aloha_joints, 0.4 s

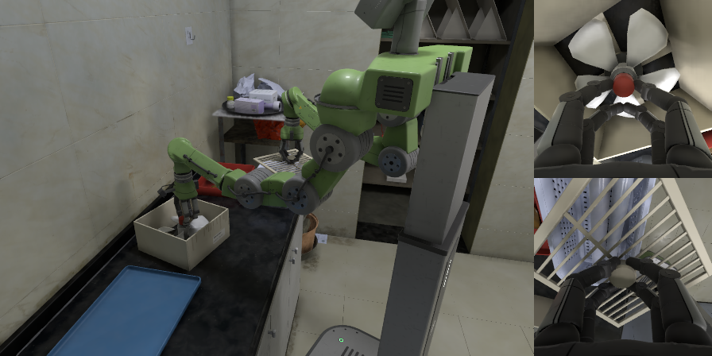R joints 10 -11 92 35 112 157 -108, 506 -273 195, 0 0 -100, -87 -50 0, 6, tips 20 -10 145, 18 12 145, -18 8 145, -18 -10 145. L joints 0 29 35 41 131 132 -70, 634 199 101, 0 0 -100, 93 -37 0, 24, tips 19 20 146, 18 -20 146, -18 -5 142, -18 7 142. Torso joints 647. Base. Camera -237 934 788, 53 -73 -43, -81 -58 0
[0.002, 0.499, 0.607, 0.722, 2.294, 2.306, -1.224, 0.19, 0.019, 0.020, 0.146, 0.018, -0.020, 0.146, -0.018, -0.005, 0.142, -0.018, 0.007, 0.142, 0.178, -0.190, 1.608, 0.607, 1.961, 2.738, -1.880, 0.05, 0.020, -0.010, 0.145, 0.018, 0.012, 0.145, -0.018, 0.008, 0.145, -0.018, -0.010, 0.145, 0.647, 0.000, 0.000, 0.000]

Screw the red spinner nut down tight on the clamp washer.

[0.023, 0.400, 0.786, 0.622, 2.323, 2.266, -2.128, 0.07, 0.019, 0.005, 0.142, 0.018, -0.002, 0.140, -0.018, -0.001, 0.140, -0.018, 0.003, 0.140, 0.178, -0.191, 1.610, 0.607, 1.961, 2.739, -1.881, 0.00, 0.015, 0.014, 0.131, 0.023, -0.029, 0.115, -0.013, -0.028, 0.117, -0.012, 0.026, 0.122, 0.647, 0.000, 0.000, 0.000]
